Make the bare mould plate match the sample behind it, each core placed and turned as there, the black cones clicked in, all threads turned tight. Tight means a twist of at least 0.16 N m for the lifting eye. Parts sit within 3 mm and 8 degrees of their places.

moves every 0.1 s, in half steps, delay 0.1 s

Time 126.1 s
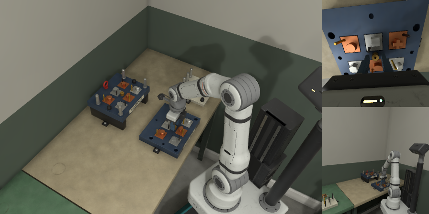C547 R530773467501600500548500588031e569654410

R505454507500504500500
R511458517500508500500
R523470534500514500500
R536482551500520500500
R552494571500530500500
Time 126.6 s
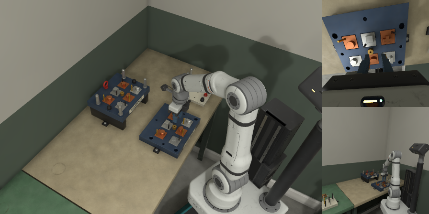C547 R533763472500600500554500584031e573653406

R561502585500536500500
R568510592500540500500
R570514595500540498500
R570518595500540498500
R568520594500540498500
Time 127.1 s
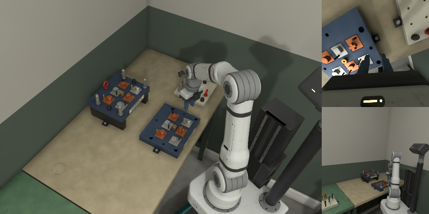C547 R549764494500600499578500563031e572655418

R568524594500540500500
R566526592502540498500
R558528580502534498500
R545528565502528498500
R530528543500518500500
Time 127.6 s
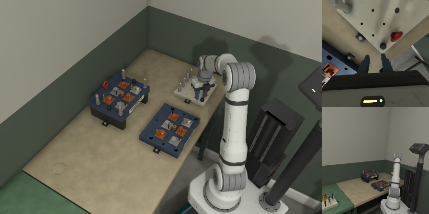C547 R565771515500600499594500535031e574662436

R519530527500510500500
R508532512
R503534505502502498500
R500526500
R498518498
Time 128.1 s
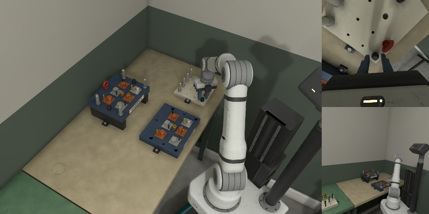C547 R568779520501600499596499528031e575666445

hold
R500504500
hold
hold
R500500500500500500469
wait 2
